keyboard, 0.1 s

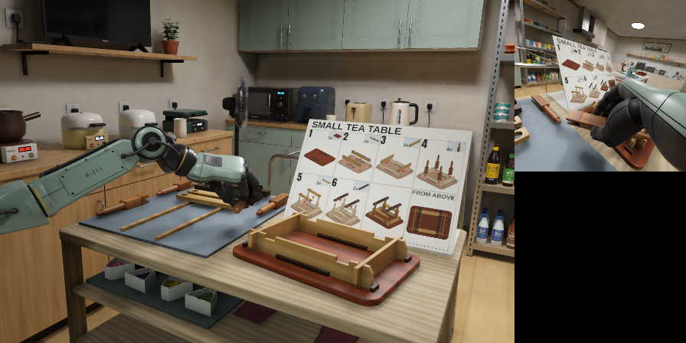R -31 285 967, 35 83 43, 94 -34 -10, 21, tips 19 36 148, 30 75 150, 8 76 149, -13 51 67. Base. Camera 381, 0 22 98, 100 -2 0

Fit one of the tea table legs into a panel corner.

> d4 r2 s1 k1 q3 l2 x15
